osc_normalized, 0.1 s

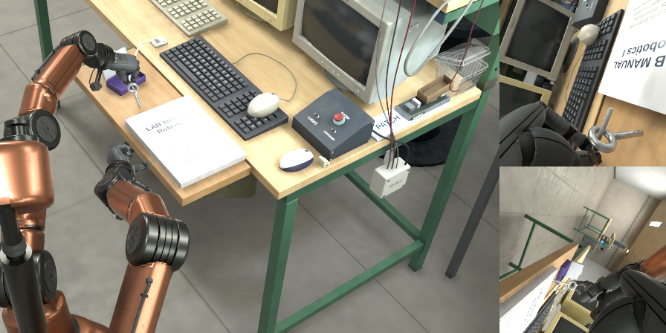R 397 343 107, 88 24 -42, -24 97 5, 35, tips 13 6 105, 13 72 105, 5 37 62, -8 34 55. L 542 623 83, 22 21 -95, -95 29 -16, 0, tips 12 -34 105, 14 -42 105, 5 -38 53, -8 -36 47. Camera -230 -808 1399, 46 54 -71, 80 -59 8

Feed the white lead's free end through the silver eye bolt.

[0.000, 0.000, 0.000, 0.000, 0.000, 0.000, 0.13, 0.000, 0.000, 0.000, 0.000, 0.000, 0.000, 0.000, 0.000, 0.000, 0.000, 0.000, 0.000, -0.006, 0.012, -0.010, -0.012, -0.008, 0.005, 1.00, 0.000, 0.000, 0.000, 0.000, 0.000, 0.000, 0.000, 0.000, 0.000, 0.000, 0.000, 0.000]
